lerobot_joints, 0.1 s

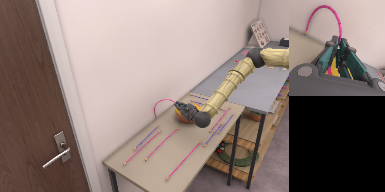R joints 78 29 66 99 -1 100 89, 858 -144 138, 87 -47 -16, -34 -80 50, 7. Torso joints 747. Base. Camera 282 865 847, 56 -68 -48, -79 -61 -8
{"j1.pos": 78.0, "j2.pos": 28.5, "j3.pos": 66.2, "j4.pos": 99.3, "j5.pos": -1.4, "j6.pos": 99.6, "j7.pos": 88.8, "grip.pos": 6, "t1.pos": 746.6, "forward.pos": 0.0, "left.pos": 0.0, "turn_left.pos": 0.0}

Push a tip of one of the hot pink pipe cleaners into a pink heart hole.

{"j1.pos": 77.9, "j2.pos": 28.6, "j3.pos": 66.1, "j4.pos": 97.3, "j5.pos": -1.5, "j6.pos": 97.5, "j7.pos": 89.0, "grip.pos": 0, "t1.pos": 746.6, "forward.pos": 0.0, "left.pos": 0.0, "turn_left.pos": 0.0}
